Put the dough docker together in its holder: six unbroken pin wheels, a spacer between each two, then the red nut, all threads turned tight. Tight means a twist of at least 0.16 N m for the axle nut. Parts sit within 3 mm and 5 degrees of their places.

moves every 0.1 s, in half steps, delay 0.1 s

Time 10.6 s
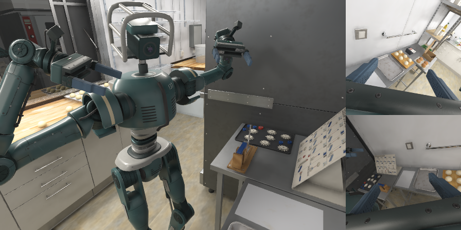C525 R458536374593537493489509401110e379580351 L554538433498535406401485496110e571569539

hold
hold
hold
hold
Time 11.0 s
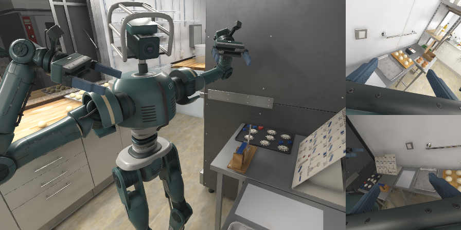C525 R457536375593536493489509401110e379580351 L554538434498535406401485496110e571569540

hold
L500502498
L501504496502502498500
L501506494503502496500
L501506492503502496500
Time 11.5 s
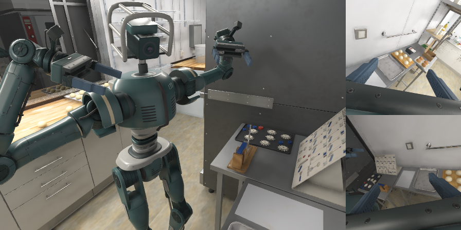C525 R457536375593536493489509401110e379580351 L554539433498536407401486497110e571569539

L502508490503504494500
L504508491503504494500
L506510489503504494500e515504485
L506512489503506494500e518508481
